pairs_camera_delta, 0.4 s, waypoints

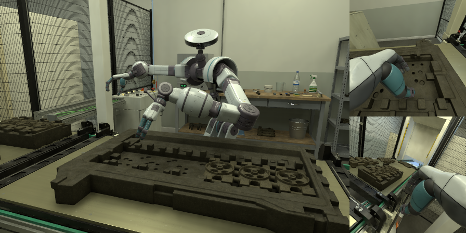R -458 -189 1844, -38 92 3, -92 -38 1, 65, tips 22 15 153, 29 101 154, 5 101 155. L -169 82 1254, -43 87 24, 4 -25 97, 62, tips 21 -17 153, 30 -99 154, 6 -100 154. Camera 1411, 0 -97 -23

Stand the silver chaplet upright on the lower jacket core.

R: position x=+0 y=+0 z=+1 rotation rx=-0.1 ry=+0.0 rz=+0.0 grip=+1 thumb thumb_x=+1 thumb_y=+1 thumb_z=+0 index index_x=+0 index_y=+0 index_z=+0 middle middle_x=+0 middle_y=+0 middle_z=+0 | L: position x=-149 y=-7 z=+40 rotation rx=-0.5 ry=+0.1 rz=-0.2 grip=+1 thumb thumb_x=+0 thumb_y=+0 thumb_z=+0 index index_x=+0 index_y=+0 index_z=+0 middle middle_x=+0 middle_y=+0 middle_z=+0
